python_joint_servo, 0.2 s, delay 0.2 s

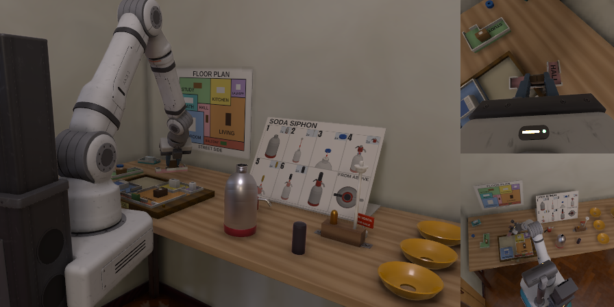R joints 5 30 120 -84 -24 -130, 627 46 90, 52 37 -77, 58 -81 1, 27. Torso joints 428. Base. Camera -632 -532 422, 94 26 -21, 27 -96 2
arm.servo_j([0.080, 0.530, 2.091, -1.461, -0.426, -2.270])
arm.gripper.move(0.027)
torso.move(0.428)
base.move(0.000, 0.000, 0.000)

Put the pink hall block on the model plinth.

arm.servo_j([0.076, 0.458, 2.214, -1.656, -0.579, -2.361])
arm.gripper.move(0.000)
